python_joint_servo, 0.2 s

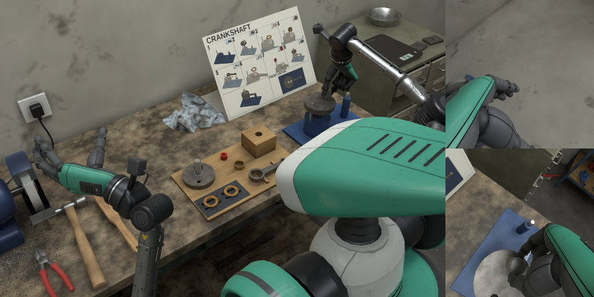R joints 98 72 -68 82 69 -106 100, 521 -500 159, 15 36 -92, -4 -93 -37, 11, tips 15 30 124, 15 66 125, 7 45 63, -10 43 56, -20 38 54. L joints 42 33 3 140 -2 -78 117, 508 302 422, 94 -31 16, -29 -95 -11, 96, tips 15 12 123, 21 -106 124, 4 -106 125, -13 -107 122, -28 -104 102. Torso joints 219. Base. Camera -171 461 938, 60 -46 -66, -63 -78 -3
right.servo_j([1.704, 1.261, -1.192, 1.435, 1.210, -1.854, 1.747])
right.gripper.move(0.011)
right.move_thumb(0.015, 0.030, 0.124)
right.move_index(0.015, 0.066, 0.125)
right.move_middle(0.007, 0.045, 0.063)
right.move_ring(-0.010, 0.043, 0.056)
right.move_little(-0.020, 0.038, 0.054)
left.servo_j([0.737, 0.582, 0.050, 2.446, -0.043, -1.362, 2.040])
left.gripper.move(0.096)
left.move_thumb(0.015, 0.012, 0.123)
left.move_index(0.021, -0.106, 0.124)
left.move_middle(0.004, -0.106, 0.125)
left.move_ring(-0.013, -0.107, 0.122)
left.move_little(-0.028, -0.104, 0.102)
torso.move(0.219)
base.move(0.000, 0.000, 0.000)

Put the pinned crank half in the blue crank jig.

right.servo_j([1.696, 1.271, -1.187, 1.445, 1.221, -1.848, 1.751])
right.gripper.move(0.000)
right.move_thumb(0.018, 0.059, 0.112)
right.move_index(0.020, 0.037, 0.113)
right.move_middle(0.007, 0.044, 0.063)
left.servo_j([0.731, 0.583, 0.058, 2.450, -0.038, -1.360, 2.039])
